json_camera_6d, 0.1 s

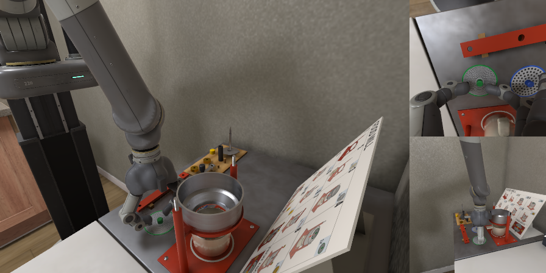R -119 206 552, 4 91 41, 79 -28 55, 29, tips 0 -28 158, 30 125 157, 0 25 160, -30 123 158. Base. Camera 426, -5 -91 -41
{"arm": {"position": [-0.119, 0.206, 0.552], "rotation": [-0.616, -0.297, 0.730, 0.786, -0.283, 0.549], "gripper": 0.029, "thumb": [0.000, -0.028, 0.158], "index": [0.030, 0.125, 0.157], "middle": [0.000, 0.025, 0.160], "ring": [-0.030, 0.123, 0.158]}, "base": [0.000, 0.000, 0.000]}

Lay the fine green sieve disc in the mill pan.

{"arm": {"position": [-0.119, 0.209, 0.552], "rotation": [-0.616, -0.293, 0.731, 0.786, -0.279, 0.551], "gripper": 0.030, "thumb": [0.000, -0.027, 0.158], "index": [0.030, 0.124, 0.157], "middle": [0.000, 0.025, 0.160], "ring": [-0.030, 0.125, 0.157]}, "base": [0.000, 0.000, 0.000]}
